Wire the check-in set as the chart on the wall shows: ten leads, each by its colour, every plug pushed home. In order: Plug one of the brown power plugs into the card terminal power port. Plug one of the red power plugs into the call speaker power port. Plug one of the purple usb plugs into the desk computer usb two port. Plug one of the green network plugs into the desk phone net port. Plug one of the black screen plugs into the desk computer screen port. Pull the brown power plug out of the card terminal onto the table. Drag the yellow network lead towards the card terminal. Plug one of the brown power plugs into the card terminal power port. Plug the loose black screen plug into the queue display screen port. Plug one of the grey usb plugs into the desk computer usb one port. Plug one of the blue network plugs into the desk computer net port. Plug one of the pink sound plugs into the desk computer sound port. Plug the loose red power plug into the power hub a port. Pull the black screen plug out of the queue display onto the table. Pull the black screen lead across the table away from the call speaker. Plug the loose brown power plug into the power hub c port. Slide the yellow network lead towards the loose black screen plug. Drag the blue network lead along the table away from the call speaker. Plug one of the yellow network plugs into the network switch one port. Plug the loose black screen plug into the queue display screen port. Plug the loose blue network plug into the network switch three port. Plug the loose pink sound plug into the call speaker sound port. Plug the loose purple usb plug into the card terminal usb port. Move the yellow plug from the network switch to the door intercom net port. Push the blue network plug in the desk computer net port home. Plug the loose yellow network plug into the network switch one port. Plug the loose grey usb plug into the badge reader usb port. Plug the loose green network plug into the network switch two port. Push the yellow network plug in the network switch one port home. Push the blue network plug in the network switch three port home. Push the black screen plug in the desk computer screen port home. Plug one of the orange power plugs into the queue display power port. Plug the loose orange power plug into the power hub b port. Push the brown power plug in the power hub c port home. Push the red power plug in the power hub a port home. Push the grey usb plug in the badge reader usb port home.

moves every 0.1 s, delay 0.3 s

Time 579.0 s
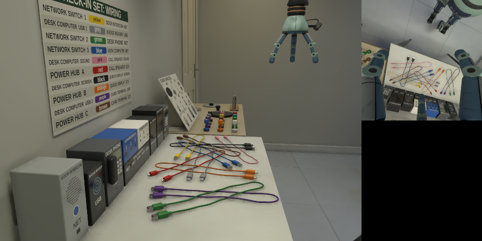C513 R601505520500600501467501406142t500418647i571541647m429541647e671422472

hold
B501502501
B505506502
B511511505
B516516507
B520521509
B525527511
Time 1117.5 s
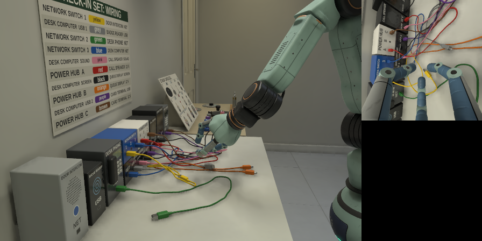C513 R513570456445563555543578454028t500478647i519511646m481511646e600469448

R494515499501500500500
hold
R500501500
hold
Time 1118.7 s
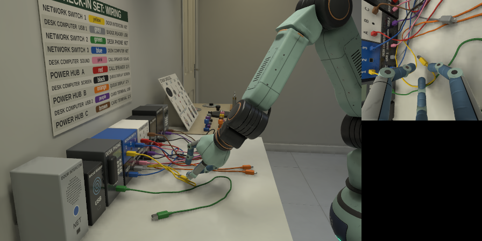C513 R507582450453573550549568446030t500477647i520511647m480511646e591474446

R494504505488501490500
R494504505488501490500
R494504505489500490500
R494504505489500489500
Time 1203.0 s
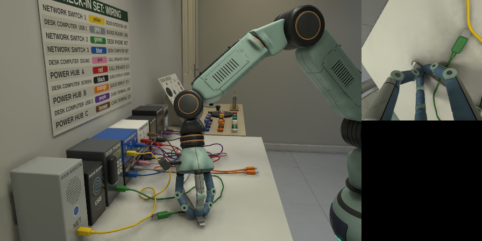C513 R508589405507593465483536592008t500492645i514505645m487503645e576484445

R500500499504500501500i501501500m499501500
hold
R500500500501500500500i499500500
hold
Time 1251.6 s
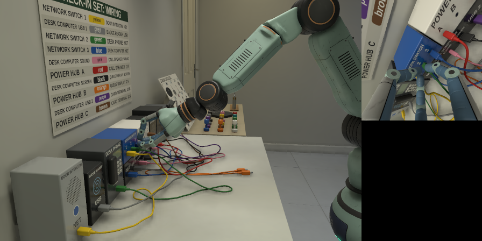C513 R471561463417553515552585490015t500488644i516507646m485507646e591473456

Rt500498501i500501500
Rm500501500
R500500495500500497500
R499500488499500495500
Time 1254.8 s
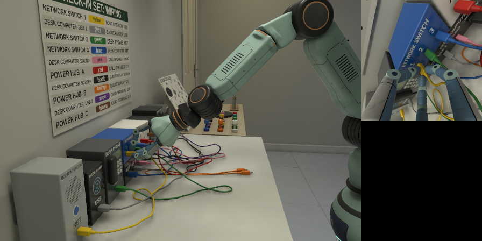C513 R464568454420557515556582489014t500488646i514508648m486507647e582479453

R500500500i496498498m504499498
Ri495498498m505499498
Ri495499497m505499498
Rm505499498
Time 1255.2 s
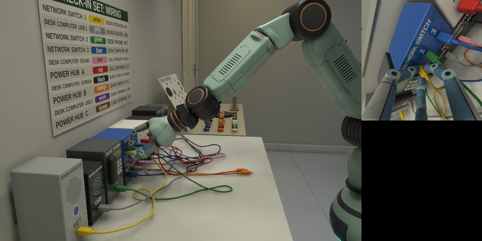C513 R463568454419557515556582489013t500487647i514506648m486506648e582479453

Ri494499497m506499497
hold
Ri493499497m506500497
R501499500t500504500i494500498m506500498
Rt500505500i496500499m503500499
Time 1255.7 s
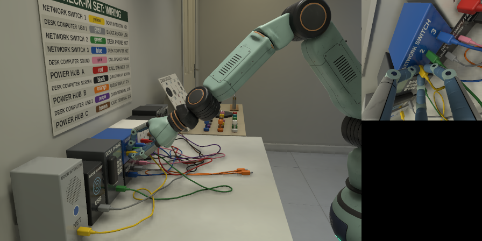C513 R463568454419557515556582489013t500487647i514506648m486506647e582479453

R501499499t500505500i497500499
Rt500504498i491497496m508497496
Rt500509494i484492491m516493491
Rt500514491i477488485m522489486
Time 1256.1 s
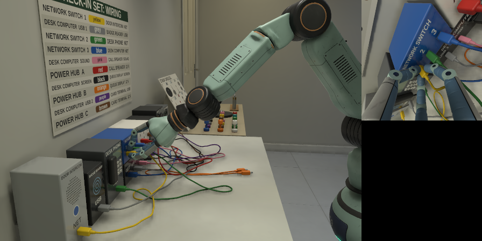C513 R463568454419557515556582489012t500490648i514506648m486506648e582479453

hold
Rt500511494i477490486
Rm521491487
hold
Rm522491487
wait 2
R502500500
R503500500
R504500499i476491486m522492487
hold
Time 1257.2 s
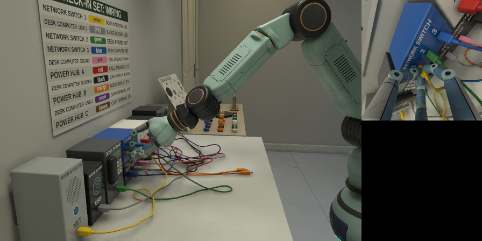C513 R463568454419557515556582489008t500492645i513505647m488505647e582479453

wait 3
Ri476492485m523493487
hold
hold
R501500500
R499500500
R498500500t500510494i476493485m523494486
R497500500
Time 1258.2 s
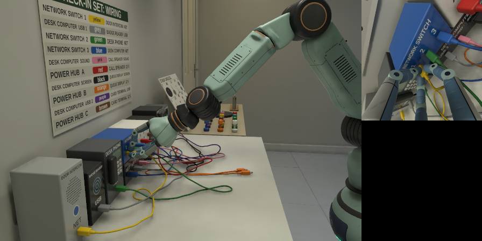C513 R464568454419557515556582490007t500492645i513505647m488505647e582479453

R499500500
R501500500t500506497i482493490m517494491
Rt500502499i493498497m506498497
R501500500t500499500i501500500m499500500
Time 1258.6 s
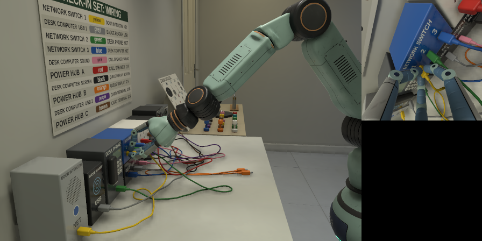C513 R463568454419557515556582489007t500494644i513506647m488506647e582479453

Rt500497500i503501500m498501500
R501501500t500495500i504502500m497502500
Rt500491501i503503499m497503499
R500500500i502503499
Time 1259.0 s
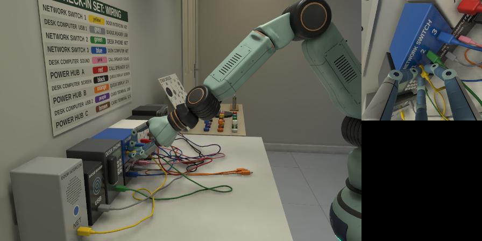C513 R463568454419557515556582490011t500491645i515507648m485506647e582479453

Rm500501499
Rt500498501i501502500m501500500
Ri501502500
R501499500i501502501
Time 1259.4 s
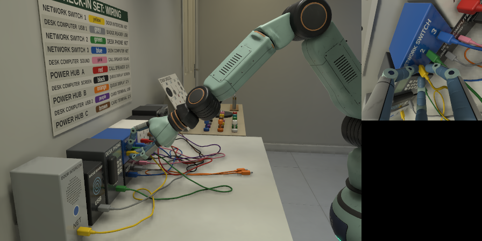C513 R464568454419557515556582490021t500482646i516509646m484509646e582479453

R502496500i501502501
R503493499
R507490499
R510488498i499499500
R507491499
hold
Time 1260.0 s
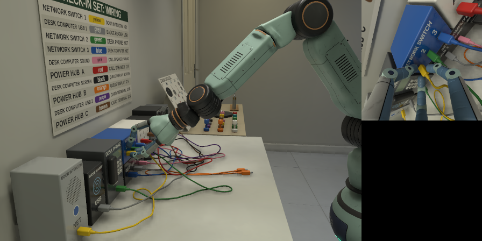C513 R465566454419557515556582490021t500482647i517510647m484509646e585477453

hold
hold
R506495505
R512491512
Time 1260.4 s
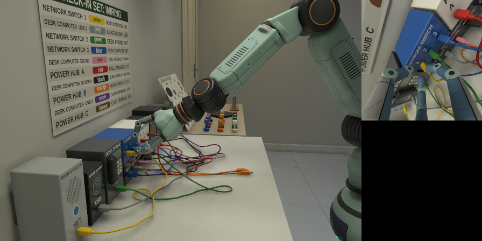C513 R467563453419557515556582489021t500482647i516510647m484509646e587475453

R513493522
R511498529
R508503532
R506506530
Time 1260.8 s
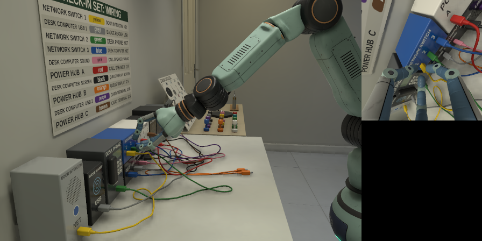C513 R471560459419557515556582490021t500482647i516509647m484509646e592473455

R504511522
R501514513
R498514507
R496512503t500505500i496497500m504498500
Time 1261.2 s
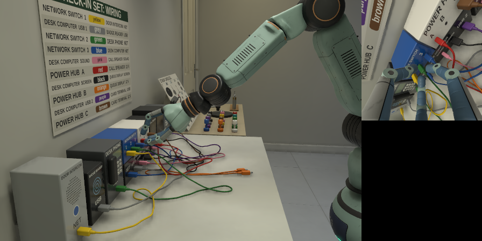C513 R474563471419557515556582490021t500482647i516509647m484509646e592473458

R496508501
R497503501t500501499i499499499m501500499
R498500501t500505498i493496497m507496497
R497500501t500501500i499500500m501500500
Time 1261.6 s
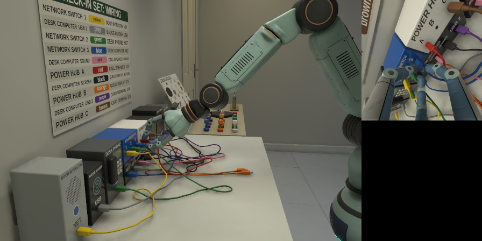C513 R473567472419557515556582489016t500485647i514508647m486508647e589475459

R496501500t500506498i493496497m506496497
R495501500t500509495i488493493m511494493
R495500501t500498501i501501501m499501501
R494499501i503502502m497502503
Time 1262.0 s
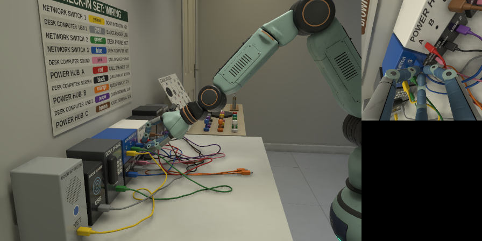C513 R472568473419557515556582490008t500488646i510506646m490506645e588475459

R493499501t500498501i498499499m501500500
R494500501t500498501i501500501m499500501
R494500501
R493500501i501498501
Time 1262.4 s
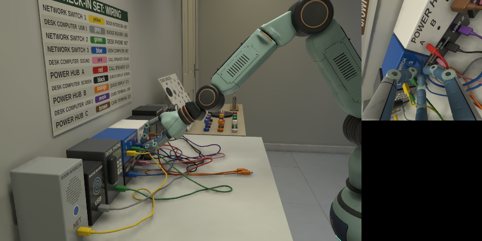C513 R470568473419557515556582490010t500488646i511507646m489507646e587476459

R493500501
R493501501t500505500i501498500m499499500
hold
Rt500505500
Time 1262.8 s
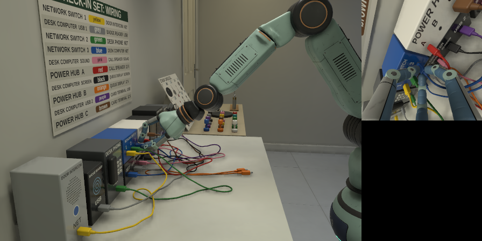C513 R469568473420557515557582490012t500487646i512509647m488508647e586476459

Rt500502499i494498498m504498498
Rt500507496i487493494m512493494
Rt500513492i480489488m519490489
Rt500514492i478489487m521489488
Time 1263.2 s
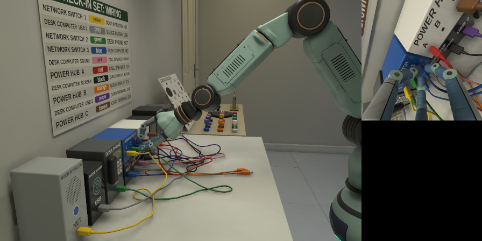C513 R468568474419557515556582490012t500491647i515507647m486508647e585477459

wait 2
R500500500
hold
R498500500
R497500500
R497500501
R497500501
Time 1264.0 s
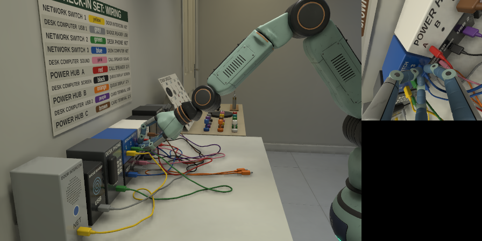C513 R467568474419557515556582490007t500494645i513506647m488506647e585477459

R498500500
R499500500
R500501500
hold
hold
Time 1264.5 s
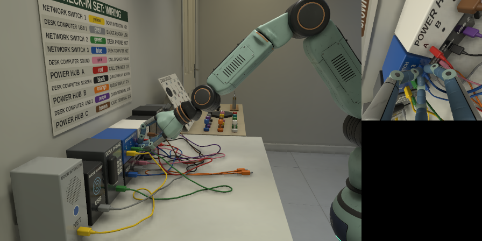C513 R467568474419557515556582490007t500494645i513506647m488506647e585477459

Rt500508495i484492491m516492491
Rt500503498i494497497m506497497
Rt500499500i501501500m499501500
Rt500497500i503502500m497502500
Rt500496500i504503500m496503500
Rt500491501m496503500
R500500500t500491501i501502500m496504500
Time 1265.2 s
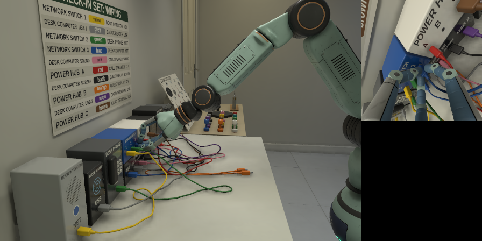C513 R468568474419557515556582490011t500492645i515507647m486507647e585477459

Rt500494501i499500499m496504500
hold
Rm496503501
R501499499i499500500
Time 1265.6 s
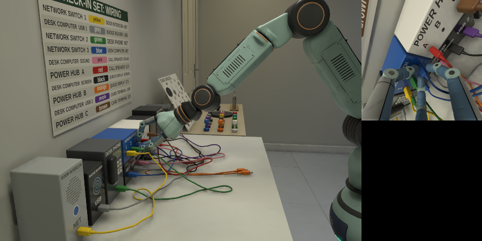C513 R467568474419557515556582490021t500483646i517509647m484509646e585477459

R502497499
R503494499
R507490498m498502501
R513485499m501500501
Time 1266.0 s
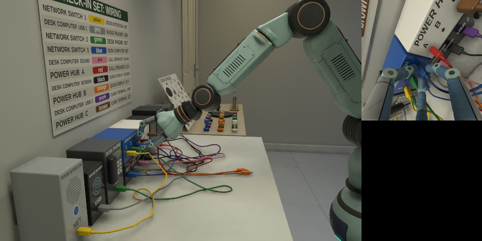C513 R468567474419557515556582490022t500482646i516509646m482511646e586477459

R519482506m503498500
R524482515
R524485526500501499500m503498499
R517492526501502499500
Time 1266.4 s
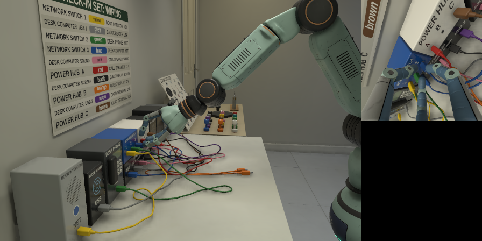C513 R473561474419557515556582490023t500482646i516509646m482511647e593473459

R507497514m501499500
hold
hold
hold
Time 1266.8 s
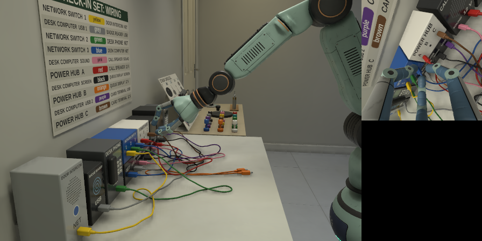C513 R481557483420557517556582489020t500482646i516509646m484510646e600469460

hold
R500500501501500499500
R500500503501500498500
R501499504501500498500
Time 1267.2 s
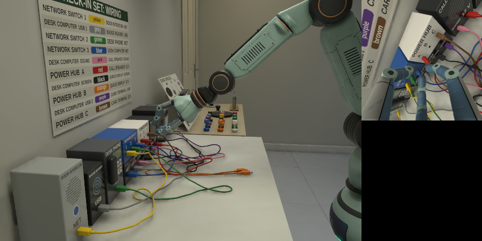C513 R481557483420557517556582489020t500482646i516509646m484509647e600469460

R501499506501501497500
R500499506501500497500
R500500505501500497500
R500500505500499497500
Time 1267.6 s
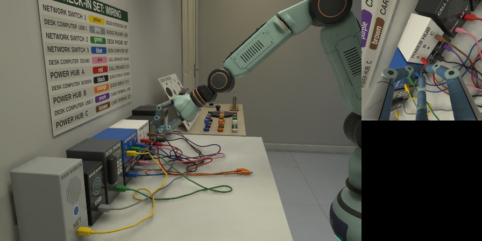C513 R481557485422560518559580490020t500482646i516509646m484509647e600469460

R500500506500499497500
R500501506500499497500
R500501506499499498500
R501501506498498499500
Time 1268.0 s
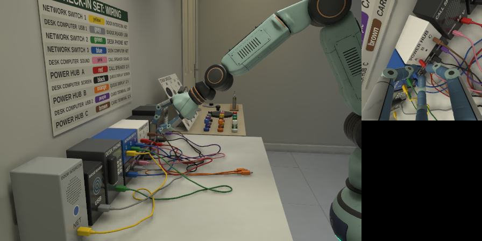C513 R481557487424563517563577492020t500482646i516509646m484509647e599469460

R501501505498497500500e499501503
R501501505498496501500
R499503506499497502500
R499508506499497502500
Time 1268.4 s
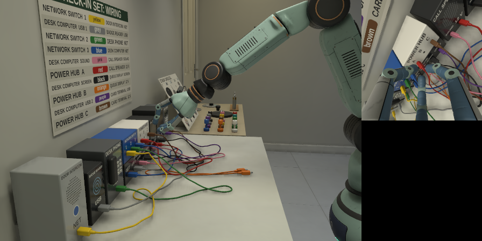C513 R482557489426565514565576492020t500482646i516509646m484509647e600471461

R500502505499497503500
R500502504499498503500
R500502504500498503500
R500503503
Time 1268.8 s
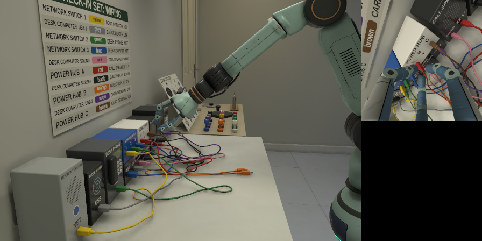C513 R481558491423563510563577493020t500482646i516509646m484509647e598470463

R500504501500499502500
R500511501
R499519501
R498525501
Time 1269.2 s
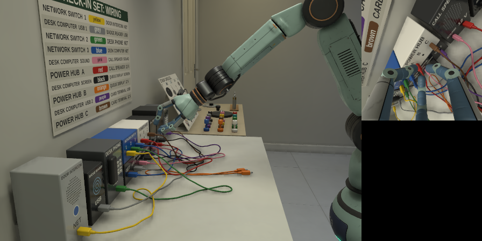C513 R481560492421560508560580494020t500482646i516509646m484509647e597471463

R498527500
R498527500
R497525500
R496521499
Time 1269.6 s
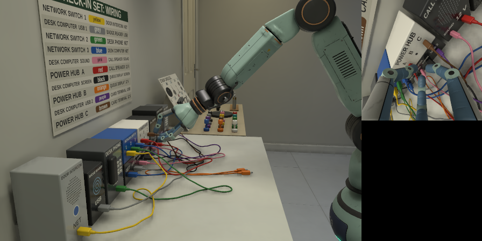C513 R481569493421560508560580494020t500482646i516509646m484509647e591474465

R497516499
R498509500
R500503500
hold
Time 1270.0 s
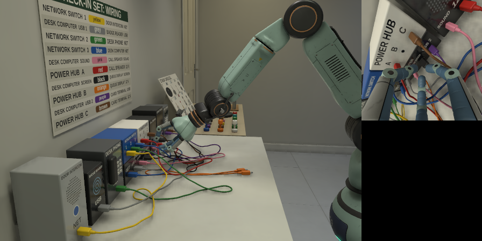C513 R479579492421560508560580494020t500482646i516509646m484509647e585478467

hold
R497507500
R495513499
R495514499
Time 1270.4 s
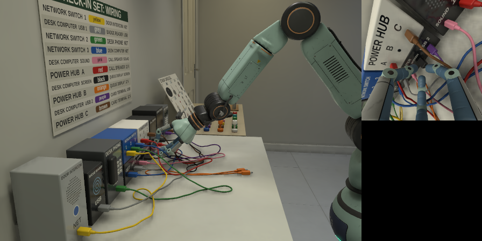C513 R479579492421560508560580494020t500482646i516509646m484509647e585478467

R496511500t500504500i496498500m504497500
R497507501
R498504501t500505500i496498500m505498500
R498502501t500503499i496498498m504498498
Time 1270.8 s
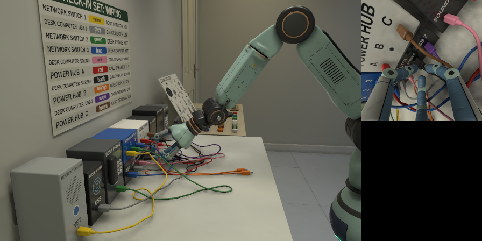C513 R477585492421560508560580494018t500483646i515508646m485508647e581481468

R497500501t500509495i488494493m512493493
R497500501t500504498i495497497m506497497
R497500500t500505498i492496496m508496496
R495500500t500500501i497499499m504498499
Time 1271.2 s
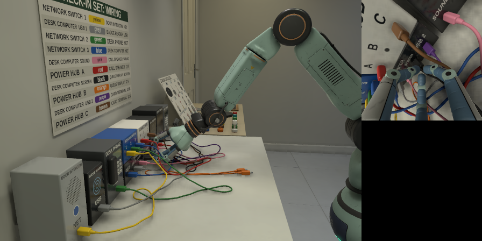C513 R476586493421560508560580494002t500491644i508504644m492504644e580482469

R494500500
R493500500
R493500500t500496502i502502502m497501502
R492499500i503501503m496501502
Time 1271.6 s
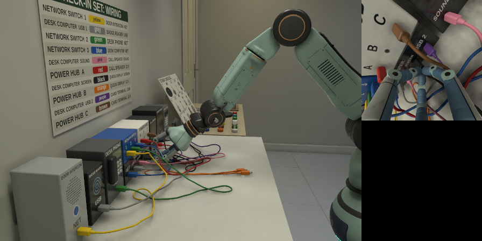C513 R475586493421561508560580494002t500492645i508504644m493505645e579483469

R491500500i504500503m496500502
R491501500m496498501
R491501500i505498503m497496501
R490501501i506497503
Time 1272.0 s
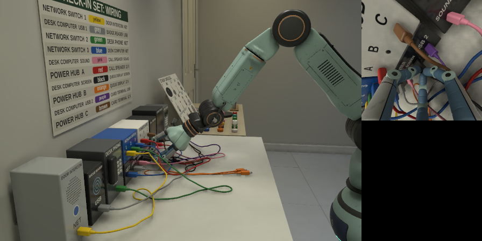C513 R474586492421561508561579494009t500488646i506510645m490509647e579483469

Rm497495501
Ri507495503m497494501
Ri508494503m497493501
Rm497492501
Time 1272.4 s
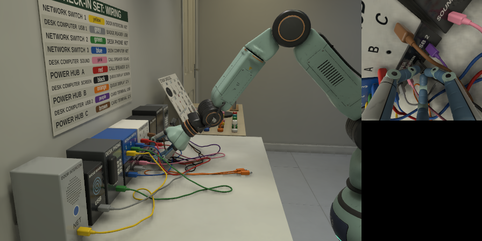C513 R474586492421561508561579494011t500488647i506512646m490510647e579483469

Ri509493503
Ri509492502m496491500
Ri510491502
Ri510490502m496490499
Ri511490502m495489499
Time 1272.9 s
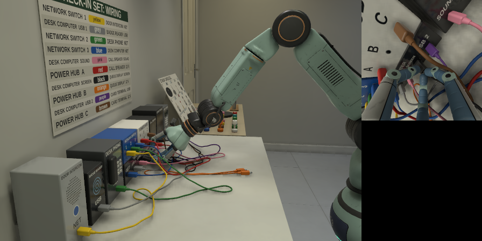C513 R474586492421561508561579494011t500488647i507511646m491510647e578483469

R490499501i511490503m495489500
R491498501i512489503m495488500
R491497501i512489503
R491497501i512488502m497491499
R491497501i513487502
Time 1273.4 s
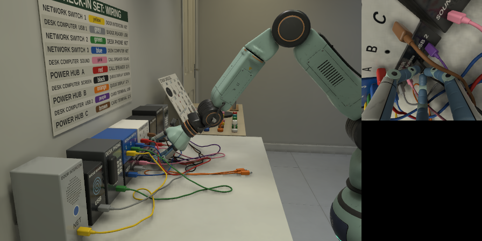C513 R474586492422562508561579494010t500488647i507511646m488506647e579483469

R491498502m499494499
Ri513486502m503505500
R491498502i513485502m504508500
Ri513484502m504508500
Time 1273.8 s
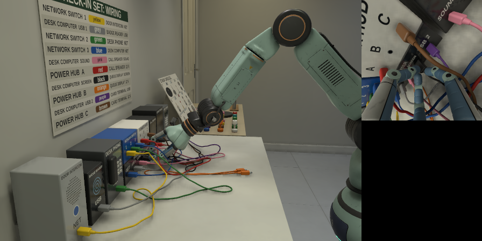C513 R474585492422562508561579494012t500488647i508511646m485497646e579483469

Rm501504500
Ri513483501m502504500
Ri513482501m503504500
Ri513481501m503505501
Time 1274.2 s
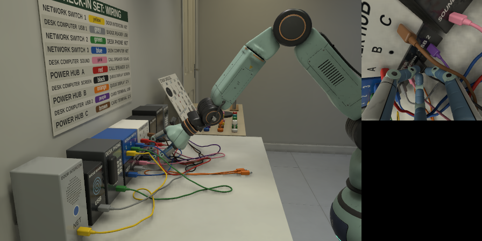C513 R474585492422562508561579494011t500488647i509512647m487502646e579483468

R493500502m503505501
R494500501i514480500
R496500500i515480500m500499500
R497501500t500497500i517483500m496500500
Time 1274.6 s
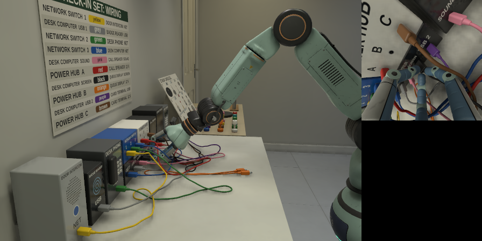C513 R475585492422562508561579494009t500488647i509509647m490508647e579483469

R498500501t500490500i523489499m490503499
R499499501i523493499m490504499
R504501499i502512500m493503500
R504499499i492516501
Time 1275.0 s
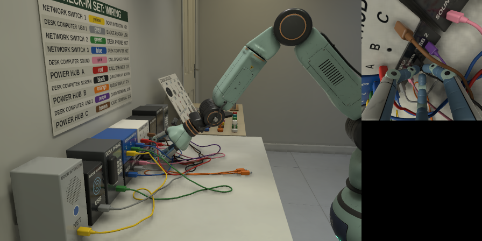C513 R475585492421561508560580494022t500484647i524494647m487508647e579482468

Ri489514500
Ri492509499
Ri494507499
R501500500
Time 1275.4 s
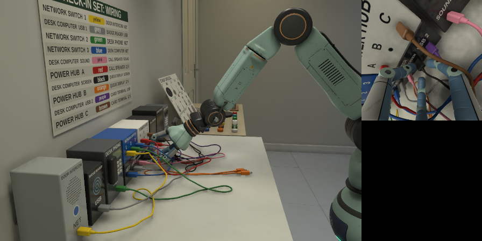C513 R476585492421560508560580494030t500478647i522509647m481511647e580482468

hold
hold
R496501501i500499501
R491501502m500501500
